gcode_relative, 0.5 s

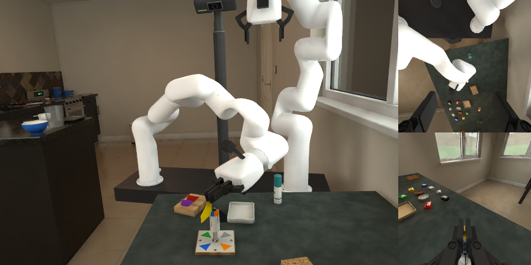R 568 111 143, 79 -56 -26, -58 -81 -1, 4. L 281 220 531, 0 0 -100, 0 100 0, 89. Camera 1224 276 454, -94 -28 -22, -27 96 -6

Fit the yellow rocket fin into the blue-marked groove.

T1 G91 G1 X-0.4 Y-0.1 Z-19.6 A-0.1 B0.4 C0.0 S19.4
